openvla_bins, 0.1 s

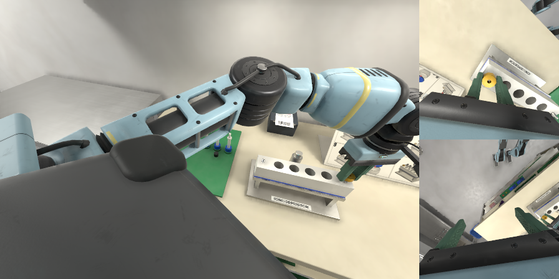R 425 161 -21, 0 73 68, -67 -51 55, 110. L 382 100 464, -1 73 68, -100 4 -5, 28. Base. Head 48 43. Camera 1409, 0 -74 -68

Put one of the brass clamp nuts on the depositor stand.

128 128 128 128 128 128 255 128 128 128 128 150 148 39 128 128 128 128 128
